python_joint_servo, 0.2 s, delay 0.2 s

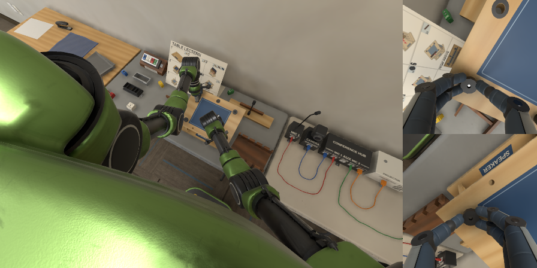R joints -50 27 48 -20 -103 -2, 472 119 891, 36 0 -93, 49 85 18, 16, tips 0 -17 144, 12 17 146, -12 15 145. L joints 17 29 57 10 -106 4, 633 358 949, 36 -1 -93, -86 -40 -33, 16, tips 0 17 144, 12 -14 144, -12 -17 145. Torso joints 810. Base. Camera 89 31 1792, 35 20 -91, 50 -87 0
right.servo_j([-0.864, 0.475, 0.845, -0.348, -1.794, -0.043])
right.gripper.move(0.016)
right.move_thumb(0.000, -0.017, 0.144)
right.move_index(0.012, 0.017, 0.146)
right.move_middle(-0.012, 0.015, 0.145)
left.servo_j([0.305, 0.508, 0.999, 0.179, -1.852, 0.074])
left.gripper.move(0.016)
left.move_thumb(0.000, 0.017, 0.144)
left.move_index(0.012, -0.014, 0.144)
left.move_middle(-0.012, -0.017, 0.145)
torso.move(0.810)
base.move(0.000, 0.000, 0.000)

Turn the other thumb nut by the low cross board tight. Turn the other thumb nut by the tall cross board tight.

right.servo_j([-0.738, 0.374, 1.042, 0.247, -1.646, 0.774])
right.gripper.move(0.002)
right.move_thumb(0.000, 0.011, 0.129)
right.move_index(0.012, -0.006, 0.136)
right.move_middle(-0.012, -0.003, 0.137)
left.servo_j([0.183, 0.428, 1.119, -0.443, -1.683, -0.785])
left.gripper.move(0.001)
left.move_thumb(0.000, -0.013, 0.127)
left.move_index(0.012, 0.006, 0.135)
left.move_middle(-0.012, 0.009, 0.133)
